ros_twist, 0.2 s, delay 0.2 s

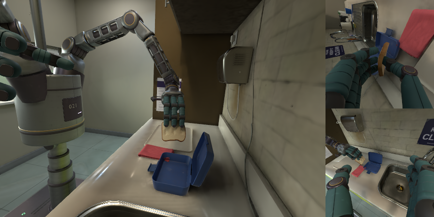R 587 -514 421, 83 44 -35, 44 -89 -7, 202, tips 0 -119 232, 37 116 235, 0 116 235, -37 116 235. L 821 -95 175, 19 -80 -56, -12 55 -83, 6, tips 0 18 231, 37 -16 234, 0 -16 234, -37 -16 234. Camera 907 -775 409, -20 95 -22, 98 21 4

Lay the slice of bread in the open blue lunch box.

right_twist: {linear: {x: 0.000, y: 0.000, z: 0.000}, angular: {x: 0.00, y: 0.00, z: 0.00}}
right_gripper: {position: 0.202}
right_thumb: {thumb_x: 0.000, thumb_y: 0.000, thumb_z: 0.000}
right_index: {index_x: 0.000, index_y: 0.000, index_z: 0.000}
right_middle: {middle_x: 0.000, middle_y: 0.000, middle_z: 0.000}
right_ring: {ring_x: 0.000, ring_y: 0.000, ring_z: 0.000}
left_twist: {linear: {x: 0.036, y: -0.207, z: -0.024}, angular: {x: 0.00, y: 0.01, z: -0.40}}
left_gripper: {position: 0.005}
left_thumb: {thumb_x: 0.000, thumb_y: 0.000, thumb_z: 0.000}
left_index: {index_x: 0.000, index_y: 0.000, index_z: 0.000}
left_middle: {middle_x: 0.000, middle_y: 0.000, middle_z: 0.000}
left_ring: {ring_x: 0.000, ring_y: 0.000, ring_z: 0.000}
